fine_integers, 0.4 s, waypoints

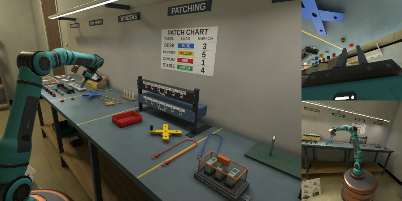R 806 -47 943, -21 53 -82, -92 -39 -1, 29. Base. Camera -555 -692 1284, 95 8 -31, 8 -100 0
80597,-4665,94285,-22604,15004,7002,2868,0,0,0

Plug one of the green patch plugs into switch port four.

85407,-15506,92676,-24582,12712,7515,2868,0,0,0
